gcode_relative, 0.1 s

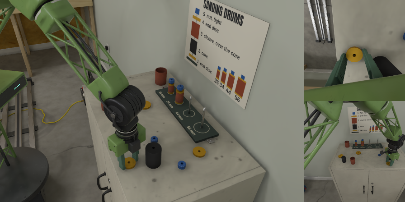R 887 -286 4, 0 0 -100, 61 79 0, 43. Base. Camera 1049 -810 656, -13 80 -59, 98 17 1

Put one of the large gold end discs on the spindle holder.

G91 G1 X0.0 Y0.0 Z5.4 A0.0 B0.0 C0.5 S33.9
